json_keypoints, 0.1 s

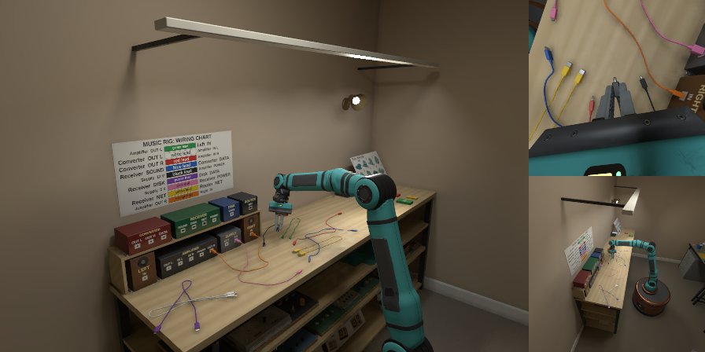R 718 -165 102, -11 42 -90, 91 41 8, 11. Camera -100 1122 733, 55 -80 -24, -82 -57 -1
{"arm": {"points": [731.1, -216.0, 209.5, 703.6, -171.6, 100.4, 731.7, -158.9, 102.8]}}

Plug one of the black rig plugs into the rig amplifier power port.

{"arm": {"points": [718.5, -210.7, 302.6, 706.1, -180.5, 186.7, 722.6, -169.5, 189.6]}}
